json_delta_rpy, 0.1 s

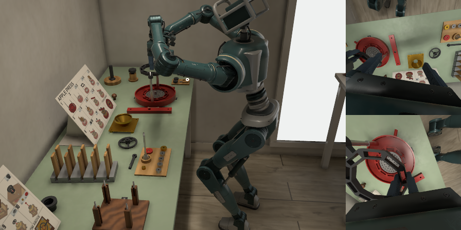R 477 24 201, 2 0 -100, -100 -3 -2, 19. L 399 231 330, 0 0 -100, 0 100 0, 110. Base. Camera -407 1638 973, 40 -77 -51, -90 -44 -4

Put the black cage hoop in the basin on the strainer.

{"right": {"position": {"x": -0.1, "y": 0.0, "z": -2.1}, "grip": 0.00}}
